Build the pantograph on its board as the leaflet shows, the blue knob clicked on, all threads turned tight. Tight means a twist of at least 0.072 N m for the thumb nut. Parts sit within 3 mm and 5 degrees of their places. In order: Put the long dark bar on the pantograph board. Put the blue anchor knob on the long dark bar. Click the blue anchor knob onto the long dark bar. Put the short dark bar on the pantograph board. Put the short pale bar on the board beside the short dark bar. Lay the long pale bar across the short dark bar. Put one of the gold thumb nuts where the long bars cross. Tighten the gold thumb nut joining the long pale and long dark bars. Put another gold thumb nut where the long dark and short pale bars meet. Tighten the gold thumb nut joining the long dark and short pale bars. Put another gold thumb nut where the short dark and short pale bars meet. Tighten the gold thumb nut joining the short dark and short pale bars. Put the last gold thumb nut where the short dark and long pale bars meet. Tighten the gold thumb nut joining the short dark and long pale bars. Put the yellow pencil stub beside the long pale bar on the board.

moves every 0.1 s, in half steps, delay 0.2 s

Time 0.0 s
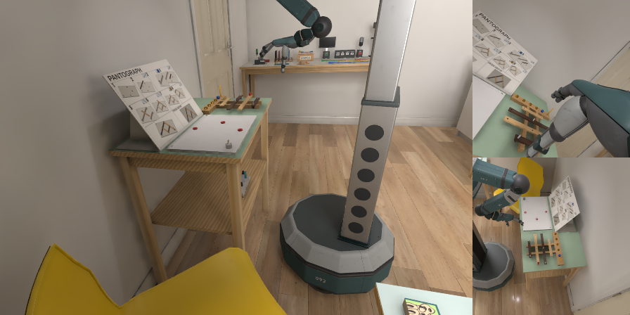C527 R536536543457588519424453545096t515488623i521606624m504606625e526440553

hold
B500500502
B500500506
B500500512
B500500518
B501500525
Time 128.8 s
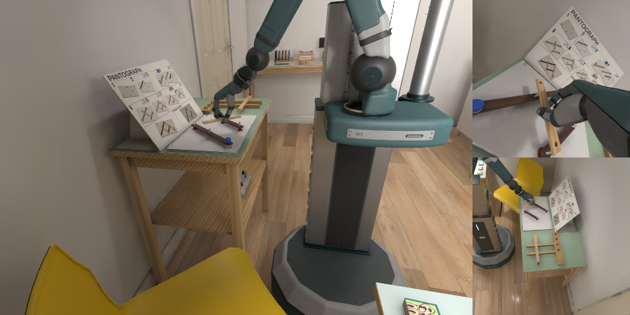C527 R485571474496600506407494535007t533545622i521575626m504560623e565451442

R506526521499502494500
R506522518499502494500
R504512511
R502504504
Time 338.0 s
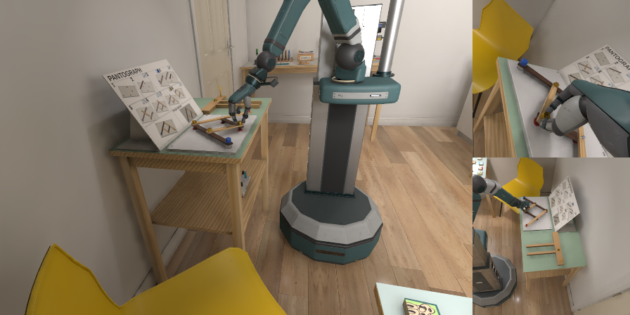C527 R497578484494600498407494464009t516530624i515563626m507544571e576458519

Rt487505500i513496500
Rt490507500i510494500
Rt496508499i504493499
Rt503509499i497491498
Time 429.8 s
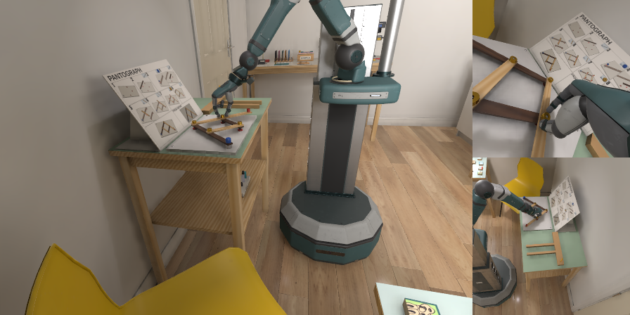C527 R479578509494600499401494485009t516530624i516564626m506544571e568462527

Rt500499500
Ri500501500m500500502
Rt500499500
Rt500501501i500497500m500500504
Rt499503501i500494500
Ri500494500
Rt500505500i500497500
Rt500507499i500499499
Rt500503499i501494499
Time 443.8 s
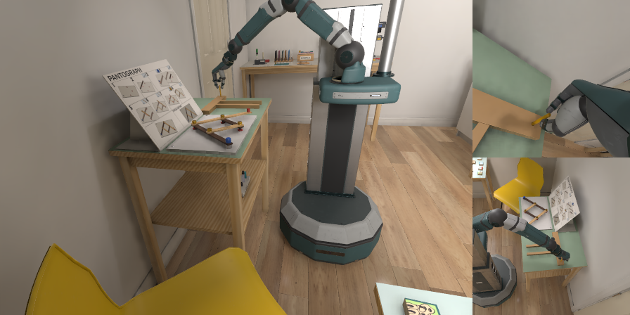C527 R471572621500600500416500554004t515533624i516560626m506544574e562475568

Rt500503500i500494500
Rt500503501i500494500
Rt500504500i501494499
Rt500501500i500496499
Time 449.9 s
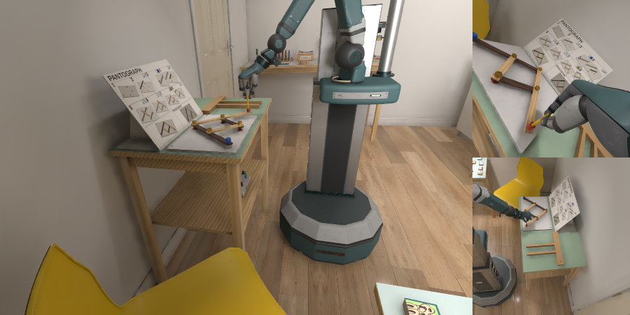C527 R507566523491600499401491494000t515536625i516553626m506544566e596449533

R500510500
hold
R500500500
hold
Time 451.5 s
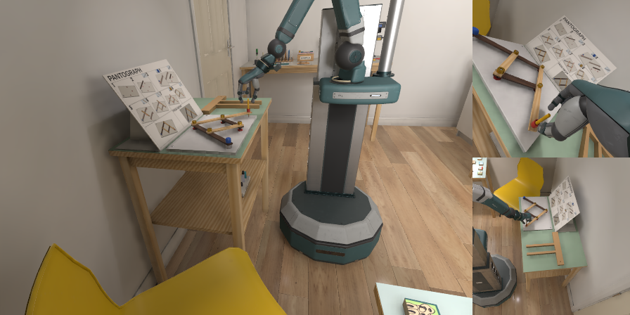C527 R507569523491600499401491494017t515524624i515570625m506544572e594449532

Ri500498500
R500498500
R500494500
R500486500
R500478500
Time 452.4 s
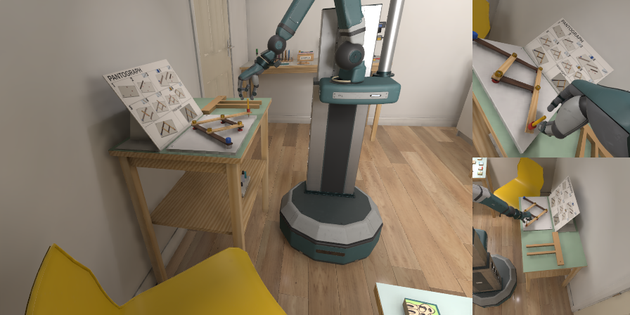C527 R507564523491600499401491494014t515526624i515567625m506543574e600448533

R500468500
R500482500
hold
hold
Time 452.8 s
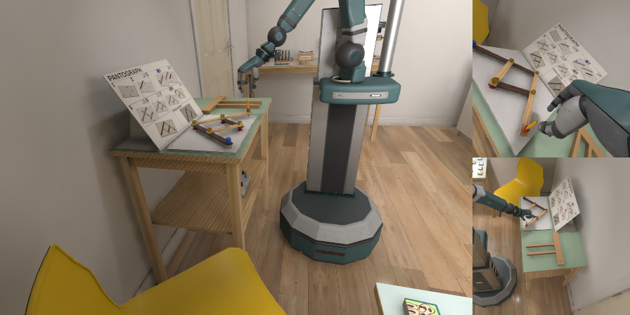C527 R507556523491600499401491494014t515526624i515567625m506543574e605447533

hold
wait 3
R513488513500502497500
R525476526501506493500
R535468536502508491500
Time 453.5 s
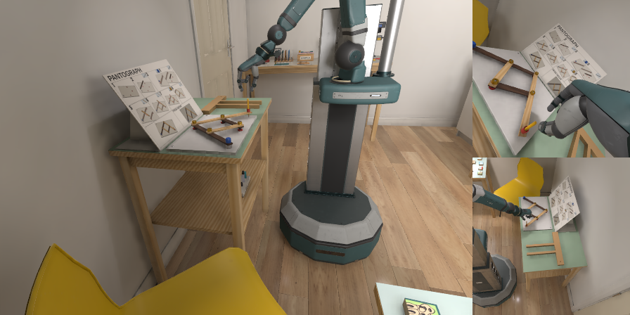C527 R509555524493600499400493495014t515526624i515567625m506543574e607447533

R535466539500510490500
R532472534501508493500
R528478526501506493500
R517488517
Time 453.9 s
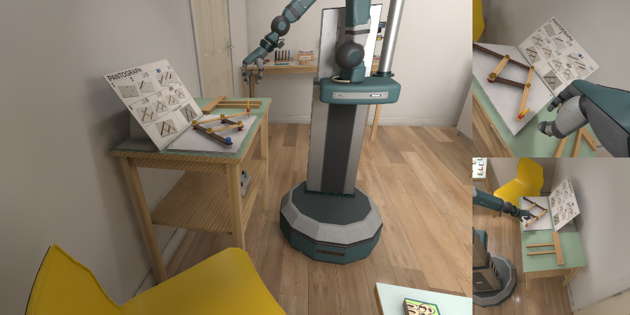C527 R515549531498600500400498501014t515526624i515567625m506543574e618447534

R505496507
hold
hold
hold
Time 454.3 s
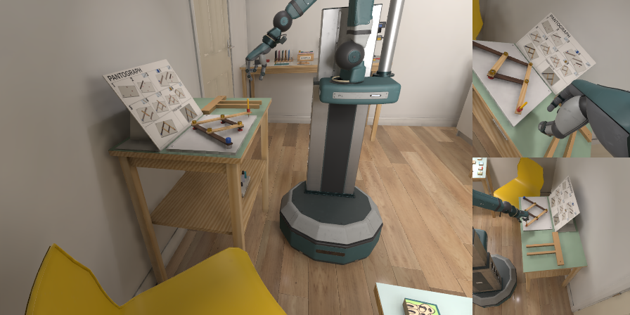C527 R517548533500600500400500502014t515526624i515567625m506543574e620447534

hold
hold
hold
hold
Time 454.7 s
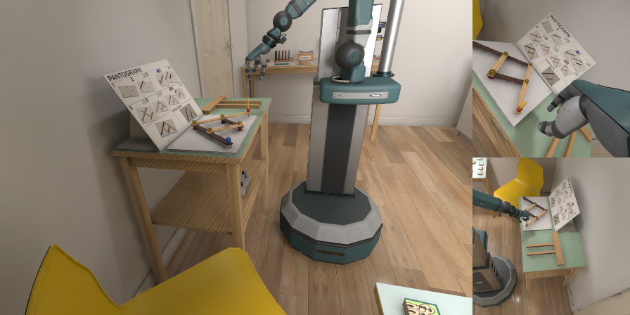C527 R517548533500600500400500502014t515526624i515567625m506543574e620447534

hold
hold
hold
hold
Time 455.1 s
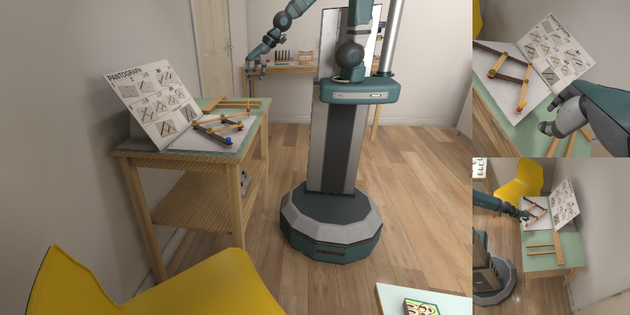C527 R517548533500600500400500502014t515526624i515567625m506543574e620447534

done
